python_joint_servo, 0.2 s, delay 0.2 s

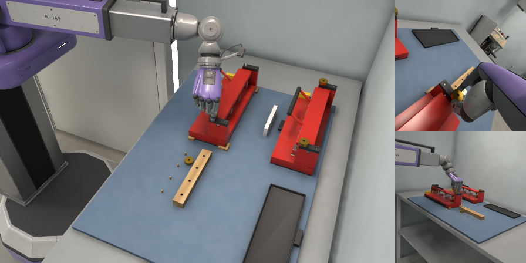R joints -18 87 150 -37 -84 89, 707 97 128, 1 1 -100, 37 -93 -1, 3, tips 16 30 121, 15 65 122, 7 32 71, -8 28 65, -17 31 56. Torso joints 668. Base. Camera 1026 -629 820, -33 64 -69, 89 46 0
arm.servo_j([-0.308, 1.510, 0.150, -0.637, -1.467, 1.557])
arm.gripper.move(0.003)
arm.move_thumb(0.016, 0.030, 0.121)
arm.move_index(0.015, 0.065, 0.122)
arm.move_middle(0.007, 0.032, 0.071)
arm.move_ring(-0.008, 0.028, 0.065)
arm.move_little(-0.017, 0.031, 0.056)
torso.move(0.668)
base.move(0.000, 0.000, 0.000)

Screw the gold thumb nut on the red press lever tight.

arm.servo_j([-0.279, 1.518, 0.245, -0.480, -1.952, 2.252])
arm.gripper.move(0.000)
arm.move_thumb(0.022, 0.067, 0.102)
arm.move_index(0.022, 0.028, 0.106)
arm.move_middle(0.007, 0.032, 0.070)
arm.move_ring(-0.008, 0.029, 0.062)
arm.move_little(-0.016, 0.030, 0.057)
